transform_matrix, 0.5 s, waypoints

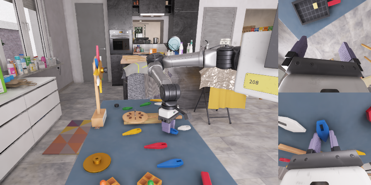R 403 -244 781, 0 0 -100, 95 31 0, 28. L 487 236 1048, 10 -30 -95, -93 -37 2, 94. Base. Camera 857 248 1159, -49 -82 -30, -85 52 -1
right matrix: -0.309 0.951 -0.002 0.403 0.951 0.309 0.002 -0.244 0.003 -0.001 -1.000 0.781; gripper: 0.028
left matrix: 0.353 -0.930 0.102 0.487 -0.881 -0.367 -0.298 0.236 0.315 0.015 -0.949 1.048; gripper: 0.094
base: 0.000 0.000 0.000

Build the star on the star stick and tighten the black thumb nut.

right matrix: -0.589 0.808 0.000 0.432 0.808 0.589 -0.001 -0.274 -0.001 0.000 -1.000 0.821; gripper: 0.000
left matrix: 0.353 -0.930 0.102 0.488 -0.881 -0.367 -0.299 0.235 0.315 0.015 -0.949 1.048
